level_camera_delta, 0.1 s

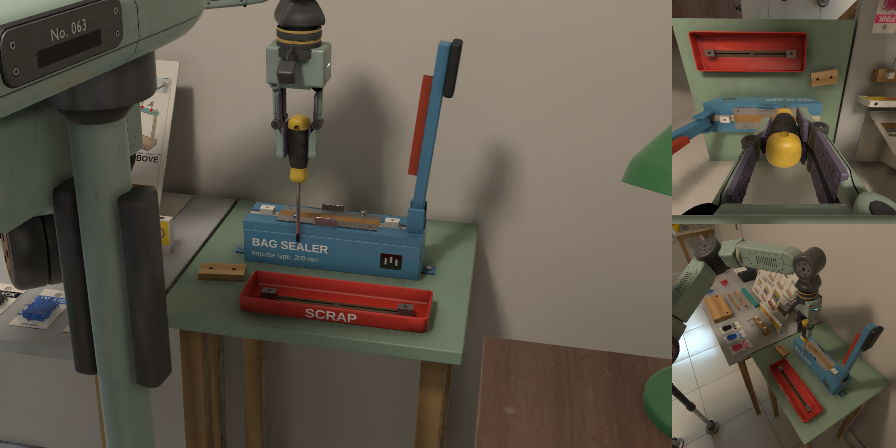R -44 432 1233, 0 100 1, -98 0 19, 30. Base. Camera 642, 1 41 91, 100 -3 0

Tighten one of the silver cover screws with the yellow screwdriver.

R499488497501489500470
